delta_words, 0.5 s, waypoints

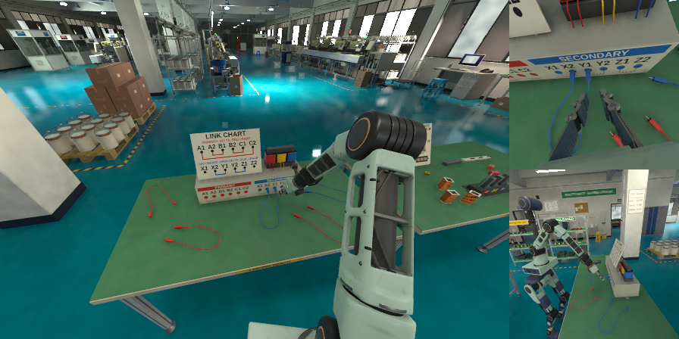R 158 653 644, -21 85 48, 92 0 39, 28. Base. Camera 751, 0 61 79, 100 0 0

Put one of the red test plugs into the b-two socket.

R right 78 down 24 near 91 tipaway 1 ccw 33 tipleft 2 B500500500
